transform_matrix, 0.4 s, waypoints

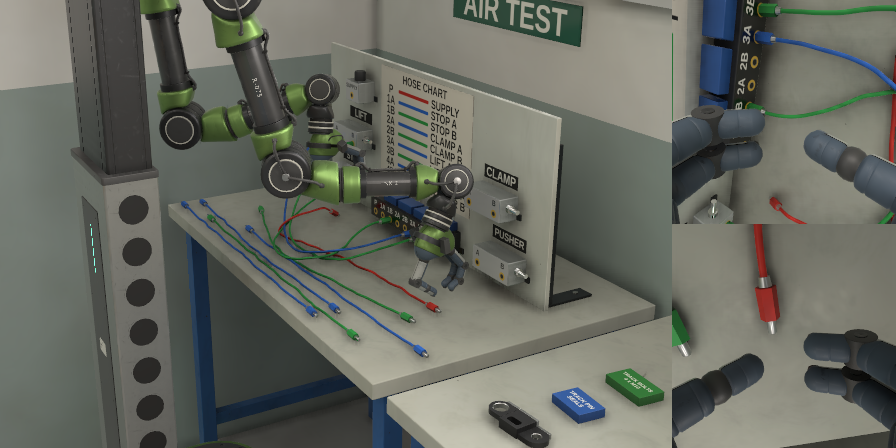R 434 -431 900, 15 -7 -99, 99 8 14, 24, tips 0 -21 130, 12 20 130, -12 20 130. L 448 -19 1022, 51 -15 -85, -86 -8 -51, 24, tips 0 21 129, 12 -20 130, -12 -20 131. Base. Camera -658 -2025 1776, 44 83 -35, 88 -47 -1
right matrix: -0.072 0.987 0.146 0.434 0.994 0.083 -0.067 -0.431 -0.078 0.140 -0.987 0.900; gripper: 0.024; thumb: 0.000 -0.021 0.130; index: 0.012 0.020 0.130; middle: -0.012 0.020 0.130
left matrix: -0.004 -0.859 0.512 0.448 -0.986 -0.083 -0.147 -0.019 0.169 -0.505 -0.846 1.022; gripper: 0.024; thumb: 0.000 0.021 0.129; index: 0.012 -0.020 0.130; middle: -0.012 -0.020 0.131
base: 0.000 0.000 0.000

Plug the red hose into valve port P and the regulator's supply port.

right matrix: -0.076 0.986 0.148 0.429 0.994 0.087 -0.072 -0.399 -0.084 0.141 -0.986 0.870; thumb: 0.000 -0.022 0.129; middle: -0.012 0.019 0.131
left matrix: -0.005 -0.860 0.510 0.448 -0.987 -0.076 -0.139 -0.020 0.159 -0.504 -0.849 1.022; gripper: 0.023; index: 0.012 -0.019 0.130; middle: -0.012 -0.021 0.131
base: 0.001 0.000 0.000
